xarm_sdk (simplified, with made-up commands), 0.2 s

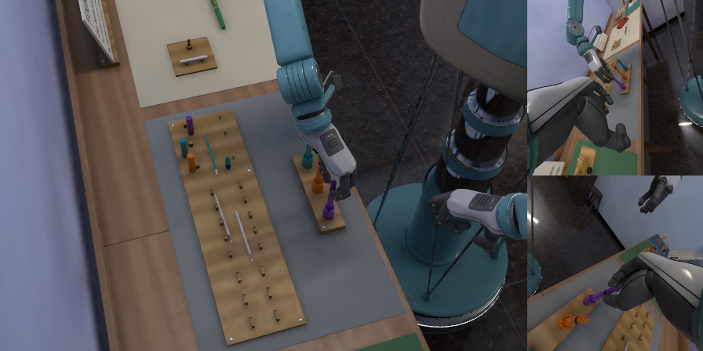R 416 -145 123, 0 -1 -100, 30 95 -1, 17, tips 15 31 124, 21 63 126, 4 62 125. L 421 99 206, 0 0 -100, 0 100 0, 29, tips 16 -17 107, 16 -77 108, 6 -44 75. Base. Camera 1018 160 1097, -45 -35 -82, -62 79 0
right.set_servo_cartesian([415.5, -145.0, 123.1, -179.4, 0.5, 162.4])
right.set_gripper_position(147)
right.move_thumb(14.7, 30.9, 124.4)
right.move_index(20.7, 62.9, 125.7)
right.move_middle(4.5, 62.1, 125.0)
left.set_servo_cartesian([421.0, 99.0, 205.8, 180.0, 0.3, 179.8])
left.set_gripper_position(254)
left.move_thumb(15.7, -16.6, 107.0)
left.move_index(16.2, -76.8, 107.7)
left.move_middle(6.2, -43.8, 74.5)
base.move(0.0, 0.0, 0.0)

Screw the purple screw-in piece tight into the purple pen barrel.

right.set_servo_cartesian([415.7, -143.5, 123.1, -179.7, 0.1, 182.4])
right.set_gripper_position(151)
right.move_thumb(14.8, 30.2, 124.2)
right.move_index(20.7, 62.8, 125.7)
right.move_middle(4.5, 61.5, 125.1)
left.set_servo_cartesian([421.1, 99.1, 205.8, 180.0, 0.3, 179.8])
left.set_gripper_position(258)
left.move_thumb(15.4, -15.9, 106.5)
left.move_index(16.4, -76.5, 107.7)
left.move_middle(6.3, -44.1, 74.0)
base.move(0.0, 0.1, 0.0)
